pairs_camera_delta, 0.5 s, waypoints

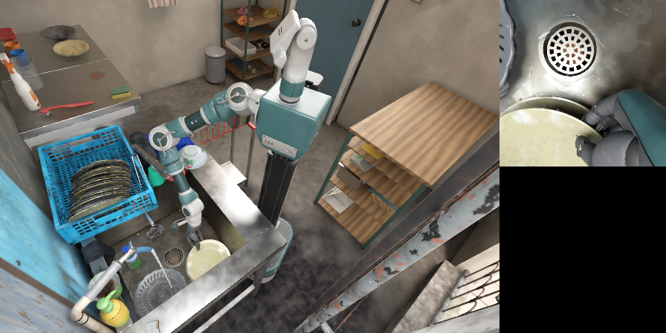R -233 380 1204, 45 89 11, -64 23 74, 0, tips 17 57 119, 21 71 125, 4 70 125, -12 66 121, -28 69 109. Base. Camera 1251, 9 -66 -75

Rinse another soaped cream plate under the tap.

position x=+1 y=-24 z=-16 rotation rx=+2.1 ry=+1.4 rz=+5.1 thumb thumb_x=+1 thumb_y=+14 thumb_z=-8 index index_x=+0 index_y=-13 index_z=-3 middle middle_x=+0 middle_y=-8 middle_z=-2 ring ring_x=+0 ring_y=-2 ring_z=+0 little little_x=+1 little_y=-1 little_z=+0 | base forward=+0 left=+0 turn_left=+0.0
